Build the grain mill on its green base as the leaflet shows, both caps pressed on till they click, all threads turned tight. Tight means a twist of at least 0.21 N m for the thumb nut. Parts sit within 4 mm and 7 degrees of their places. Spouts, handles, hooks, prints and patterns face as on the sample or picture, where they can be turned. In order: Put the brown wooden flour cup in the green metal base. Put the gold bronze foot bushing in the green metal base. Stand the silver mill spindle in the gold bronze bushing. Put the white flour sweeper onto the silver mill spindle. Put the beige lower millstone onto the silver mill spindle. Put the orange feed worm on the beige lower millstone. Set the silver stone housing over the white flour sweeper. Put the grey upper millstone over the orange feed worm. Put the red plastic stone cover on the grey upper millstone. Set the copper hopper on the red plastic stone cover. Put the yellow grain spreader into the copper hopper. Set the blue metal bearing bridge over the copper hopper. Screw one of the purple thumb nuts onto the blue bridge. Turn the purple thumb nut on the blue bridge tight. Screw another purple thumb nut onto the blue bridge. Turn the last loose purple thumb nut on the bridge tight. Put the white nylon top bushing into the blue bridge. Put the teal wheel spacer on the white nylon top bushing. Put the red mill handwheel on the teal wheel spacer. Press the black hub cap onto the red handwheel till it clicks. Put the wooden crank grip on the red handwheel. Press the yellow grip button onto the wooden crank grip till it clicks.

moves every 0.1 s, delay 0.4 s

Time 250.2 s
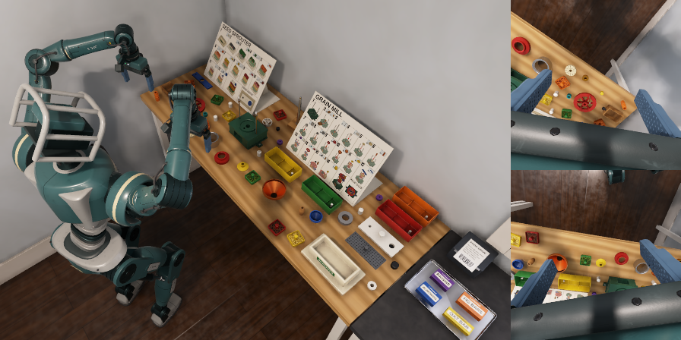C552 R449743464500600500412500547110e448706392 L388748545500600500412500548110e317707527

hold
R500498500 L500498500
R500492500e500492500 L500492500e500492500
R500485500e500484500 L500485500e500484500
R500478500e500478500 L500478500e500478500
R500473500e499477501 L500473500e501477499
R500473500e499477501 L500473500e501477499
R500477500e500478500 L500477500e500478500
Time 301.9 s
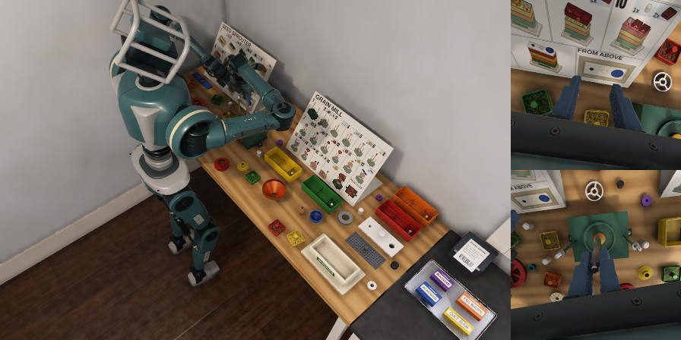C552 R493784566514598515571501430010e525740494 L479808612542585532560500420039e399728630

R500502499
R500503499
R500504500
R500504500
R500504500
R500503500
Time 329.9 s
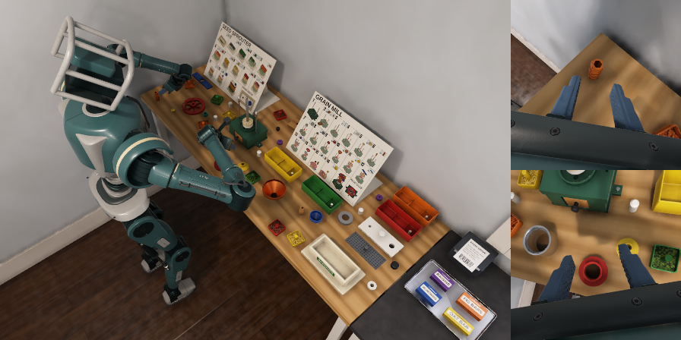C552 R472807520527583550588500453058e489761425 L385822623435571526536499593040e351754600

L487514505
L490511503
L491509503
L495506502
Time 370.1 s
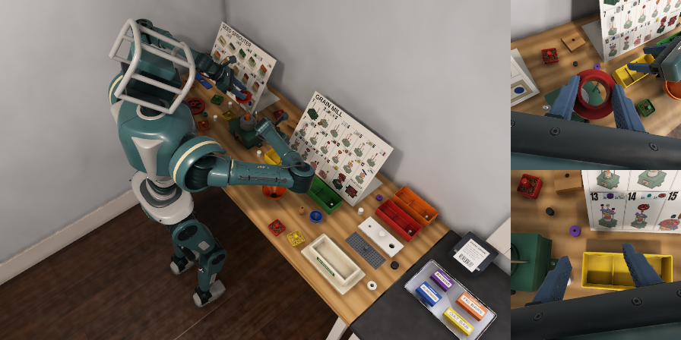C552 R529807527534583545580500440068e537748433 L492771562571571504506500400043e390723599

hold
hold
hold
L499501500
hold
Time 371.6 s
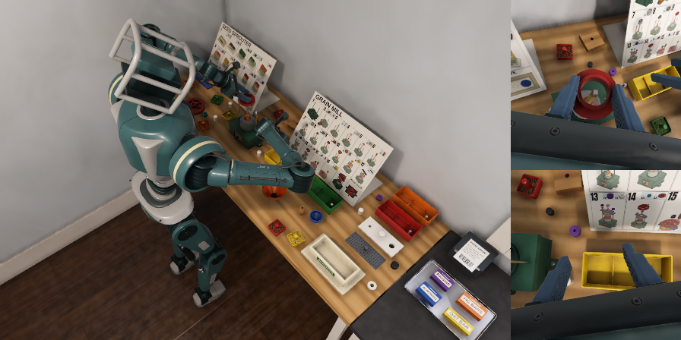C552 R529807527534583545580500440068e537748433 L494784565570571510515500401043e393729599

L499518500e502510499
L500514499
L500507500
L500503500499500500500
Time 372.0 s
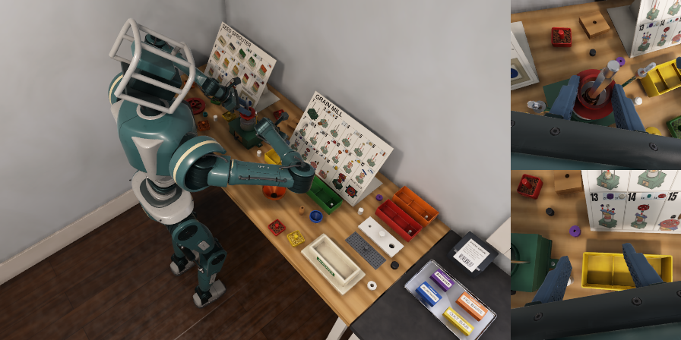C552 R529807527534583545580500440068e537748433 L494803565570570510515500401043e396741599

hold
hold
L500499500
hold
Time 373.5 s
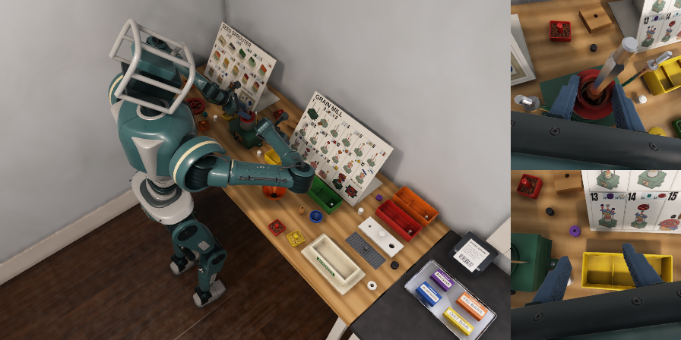C552 R529807527534583545580500440068e537748433 L494806565570571510515499401043e396743599

L501504500
L500504500
L500504500
hold
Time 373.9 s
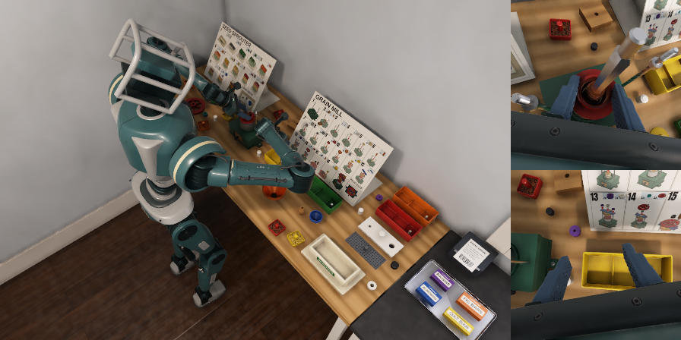C552 R529807527534583545580500440068e537748433 L494808565570571510515499401043e396744598

hold
hold
L500500500500500500510
hold
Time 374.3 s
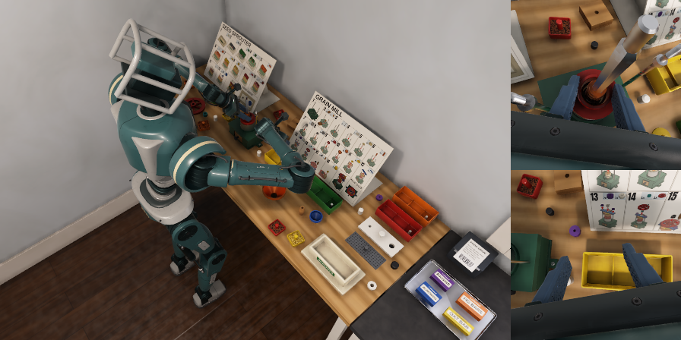C552 R529807527534583545580500440068e537748433 L494809565570571510515499401043e396745598

hold
hold
hold
hold
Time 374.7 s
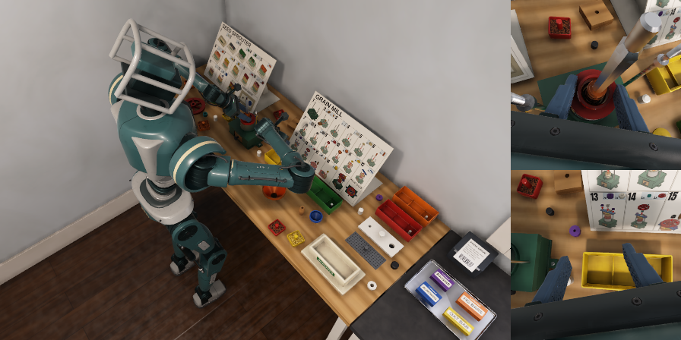C552 R529807527534583545580500440068e537748433 L494810565570571510515499401053e396745598

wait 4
R498502488499505502540 L491492498
R496505474497511505540 L481484497
R493507457495519508540e500499481 L468480496500500501500e471486502
R490509444493525511533e499499475 L457484495500500503500e463485500
R489511436492528513500e497500468 L446492498499500506500e451487497
R488511434491529513500e495501464 L442501505499500508500e445491494
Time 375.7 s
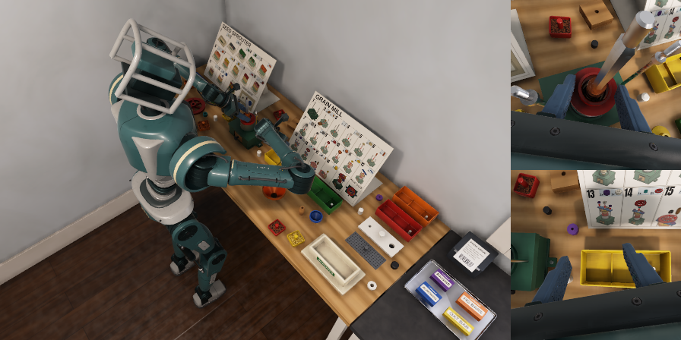C552 R528808522534584541576502435077e537748431 L491806564570570510515499401053e393744599

R488511435492528513500e492501463 L457508524499500509500e453490490
R488510440492526512500e491499464 L478513541499500509500
R491508453493521510500e492498471 L495512543499500507500
R493505468495515507500e494497480 L502509531499500505500
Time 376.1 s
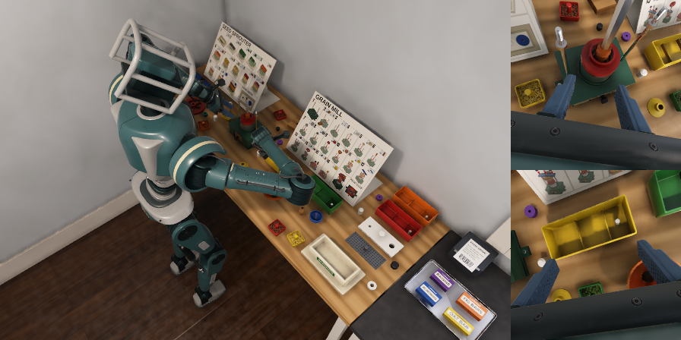C552 R524811501531592523550505414108e536748422 L473802564566574509515499401053e380740599

R496502483 L502504517
R498501494499502501500
hold
hold
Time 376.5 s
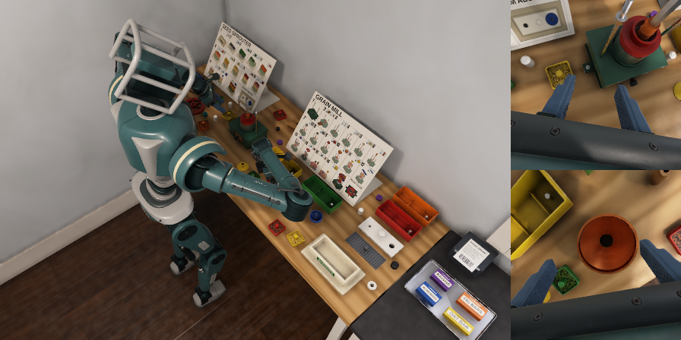C552 R520815479521598505518501402110e533748408 L465807578558581508515500401053e366736596

R503510501
R505520501
R505525501
R505524501
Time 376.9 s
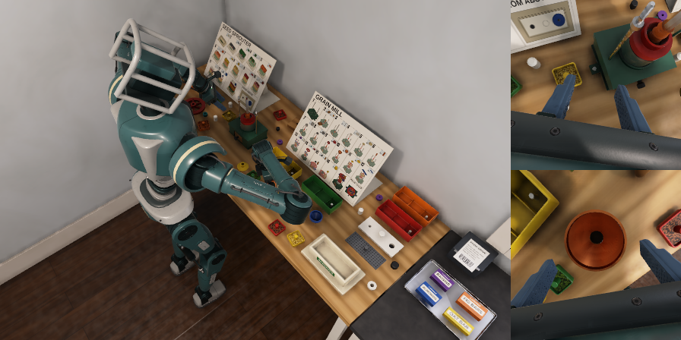C552 R519815476520598503514500401110e532747405 L465807581557582508515500401053e367735596

R504521501
R503516501
R501508500
hold
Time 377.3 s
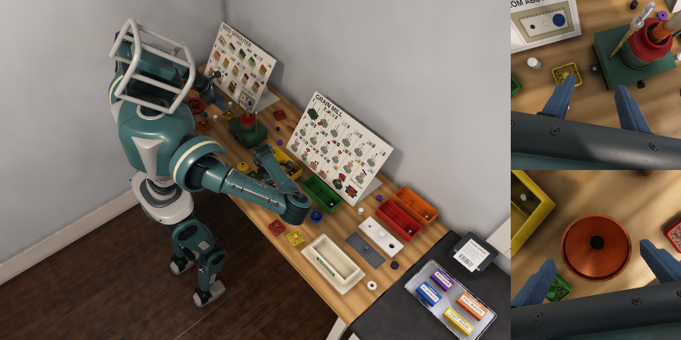C552 R521823476520598502514500401110e532750406 L465807581557582508515500401053e367735596

R500500500
hold
R500500500500500500460
R500500500500500500460
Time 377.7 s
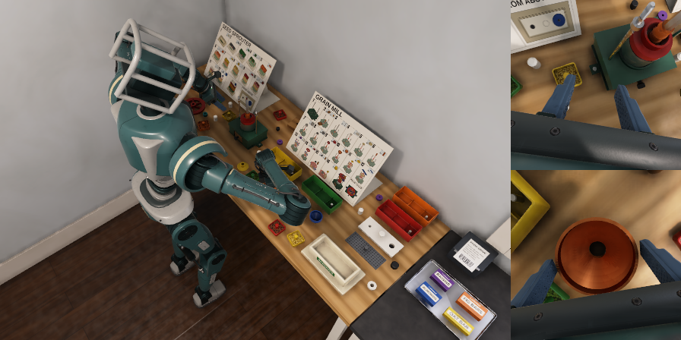C552 R522828476520598503515500401110e531753406 L465807581557582508515500401053e367735596

R500500500500500500460
R500500500500500500460
R500500500500500500490
R500500500500500500490
R500500500500500500490
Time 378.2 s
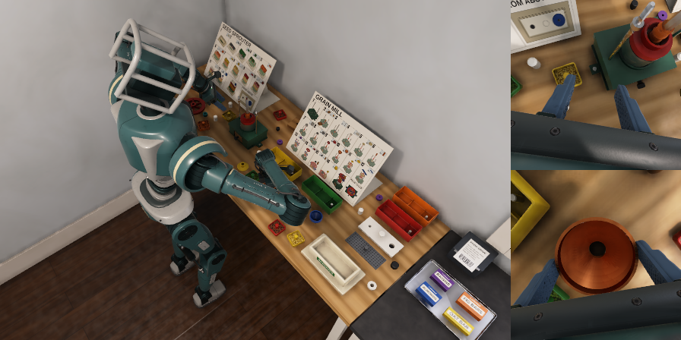C552 R522828477520598503514500401100e531753407 L465807581557582508515500401053e367735596

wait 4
R500489501
R499477504500499500500
R495466518500491500500e507488511
R490462532500481500500e511487524
R487459544500474500500e512487538
R485458549500471500500e511487543
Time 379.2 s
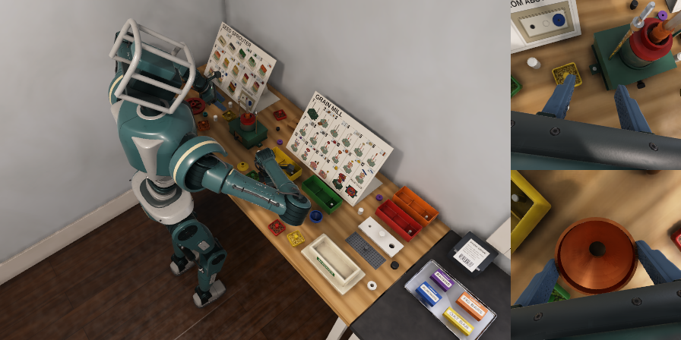C552 R522824477520598503515500401099e532751406 L465807581557582508515500401053e367735596

R484457550500471500500e509484546
R484457550501471500500e506481545
R484457550501471500500
R484458550500470500500
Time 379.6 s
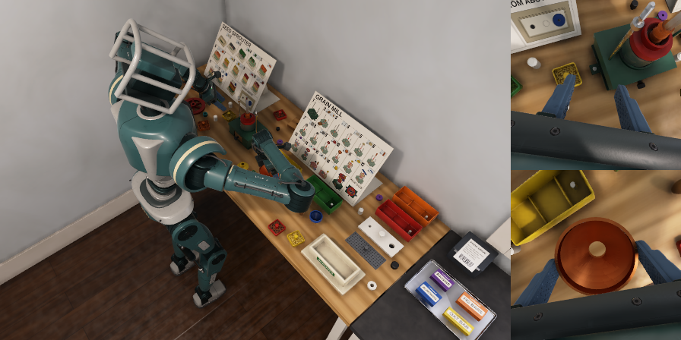C552 R517810491518598508542500409099e535747415 L465807581557582508515500401053e367736596

R484457550500470500500
R484458550501471500500
R484459550501471500500
R483462552501470500500
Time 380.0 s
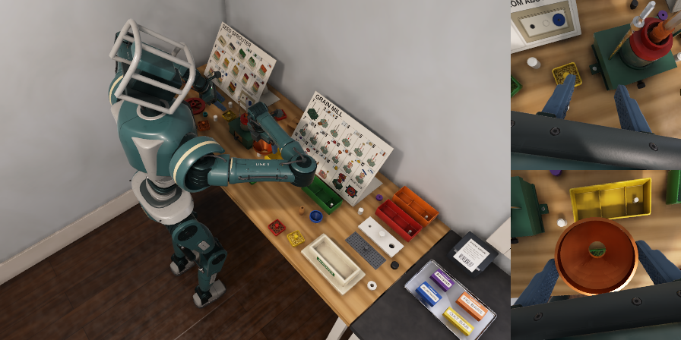C552 R511792511513598515575500434099e538740434 L465807581557582508515500401053e367736596

R481467555501468500500
R481474556500467500500
R481482556500467500500
R482488553501468500500
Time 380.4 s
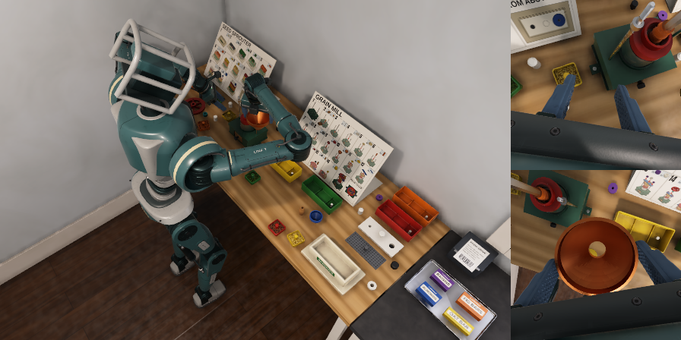C552 R503773535504598519597500477099e534730458 L465807581557582508515500401053e367736596

R486494542502474500500
R491498529501482499500
R497500514501491499500
hold
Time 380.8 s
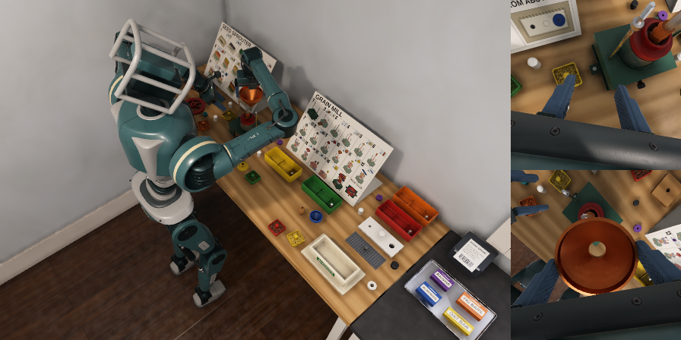C552 R496765555495598518598501518099e526727474 L465807581557582508515500401053e367736596

R501500500
hold
R500502500
R500510500
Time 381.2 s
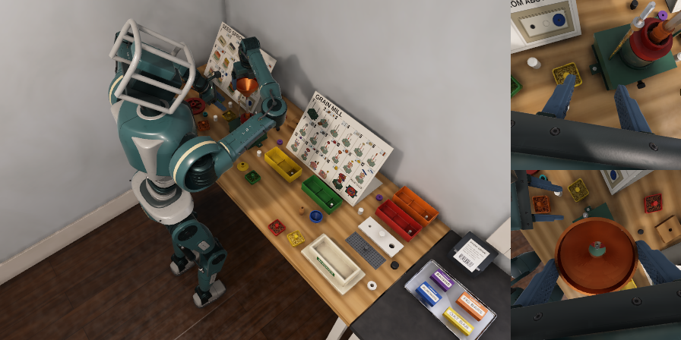C552 R492764566492598518592500540099e517726485 L465807581557582508515500401053e367736596

R501521500
R500535499
R500543500
R500546500
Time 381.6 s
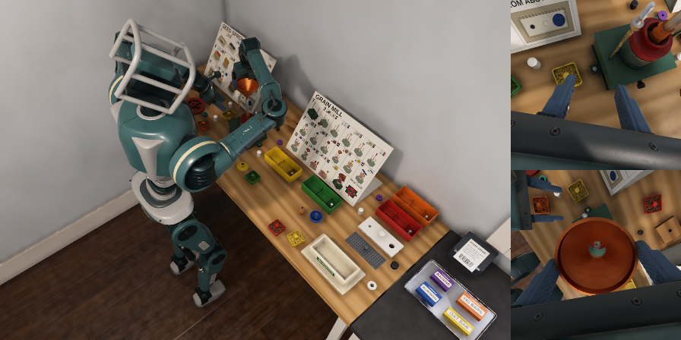C552 R492765566492598519592500540099e517726485 L465807581557582508515500401053e367736596

R500543500
R500533499
R500522499
R500514500
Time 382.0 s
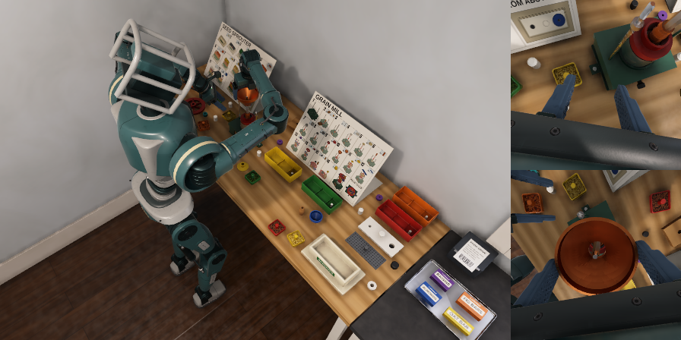C552 R493780566492598518592500540099e518733484 L465807581557582508515500401053e367736596

R500511500
R500506500
hold
hold
